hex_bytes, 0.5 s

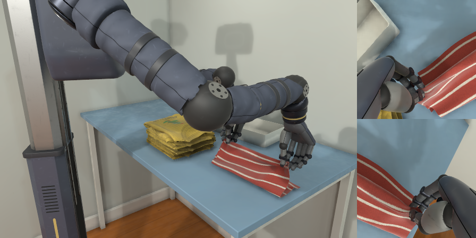R 296 369 719, -33 92 -23, 76 40 52, 0, tips 16 44 122, 21 57 125, 4 56 124, -12 52 121, -28 53 110. L 167 369 898, -33 92 -22, -75 -40 -52, 0, tips 18 -45 123, 23 -57 126, 4 -53 124, -13 -50 122, -28 -52 109. Base. Camera 442, -1 30 95, 100 2 0

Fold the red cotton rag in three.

7FA81C7F98128067FDFFF8008008008008008008008008008008008008008008007F57DD7FE7DA806804FFF800800800800800800800800800800800800800800800800800800
